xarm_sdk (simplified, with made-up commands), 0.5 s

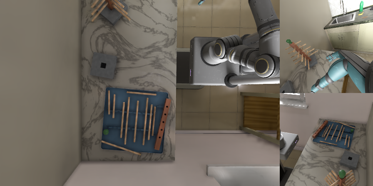R 248 -214 358, 80 37 -48, 21 -91 -35, 81, tips 13 -10 103, 18 89 104, 3 90 105. Base. Camera 516 212 1106, -3 3 -100, -100 -2 3
arm.set_servo_cartesian([247.6, -213.6, 358.0, -143.6, -53.8, -17.6])
arm.set_gripper_position(850)
arm.move_thumb(12.6, -10.3, 103.3)
arm.move_index(17.8, 89.0, 104.3)
arm.move_middle(3.4, 89.6, 105.3)
base.move(0.0, 0.0, 0.0)

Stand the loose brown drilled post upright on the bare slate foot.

arm.set_servo_cartesian([247.7, -213.7, 358.0, -143.7, -53.8, -17.6])
arm.set_gripper_position(667)
arm.move_index(13.4, 89.0, 104.3)
arm.move_middle(4.4, 39.3, 76.4)
base.move(0.0, -0.1, 0.0)
